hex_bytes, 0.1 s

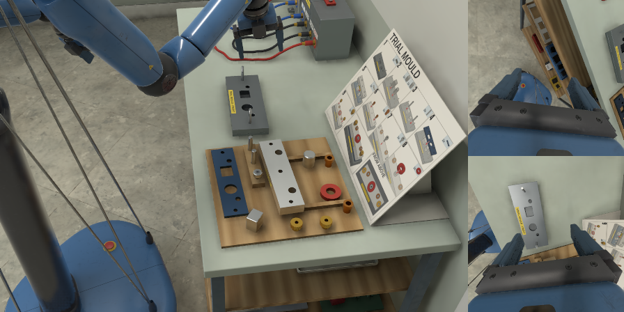R 70 761 1198, 14 97 18, 98 -16 10, 94. L -378 844 1275, 42 87 26, 83 -24 -51, 94. Base. Camera 968, 0 69 72, 100 0 0

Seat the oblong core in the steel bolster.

800800800800800800000800800800800800800000800800800
